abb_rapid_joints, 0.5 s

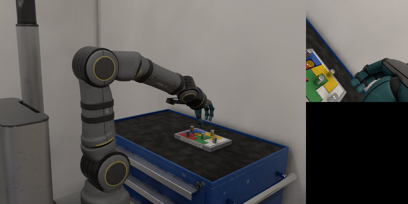R joints 2 -13 -1 125 44 16 -50, 494 33 120, 33 7 -94, 92 18 34, 35, tips 13 15 104, 20 63 105, 5 63 105. Torso joints 524. Base. Camera -323 -623 437, 64 73 -24, 76 -65 3
MoveAbsJ [1.6,-12.5,-0.8,124.7,43.8,16.4,-50.0], vmax, fine, tool0;
g_MoveTo 35.4;
Set_thumb [12.8,15.3,104.4];
Set_index [20.2,63.1,105.1];
Set_middle [5.3,63.3,105.4];
Set_torso [523.6];
Set_base [0.0,0.0,0.0];

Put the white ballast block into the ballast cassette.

Stop;
